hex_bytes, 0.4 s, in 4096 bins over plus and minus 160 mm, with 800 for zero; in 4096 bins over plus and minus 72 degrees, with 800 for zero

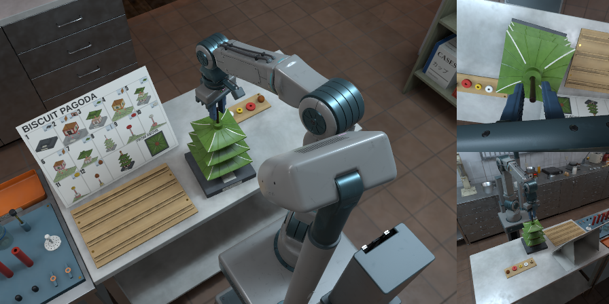R -39 916 784, 0 100 0, -68 0 -73, 24. Base. Camera 1195, -1 82 58, 100 1 0

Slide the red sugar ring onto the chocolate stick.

7F97F16CD7FF8037F9C90800800800
